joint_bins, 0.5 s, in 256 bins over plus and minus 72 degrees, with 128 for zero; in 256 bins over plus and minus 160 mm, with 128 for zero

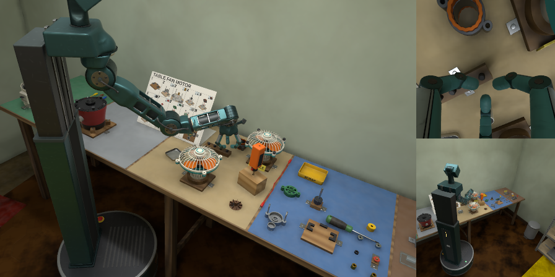R joints -4 42 64 40 -93 104, 625 104 857, 10 1 -100, -9 -100 -1, 26, tips 0 -21 137, 18 11 136, -18 11 136. Torso joints 639. Base. Camera 325 -1122 1747, 13 82 -56, 99 -11 7

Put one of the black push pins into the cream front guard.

127 137 106 129 130 122 44 128 128 128 128 128 128 128 128 128 128 128 128 128
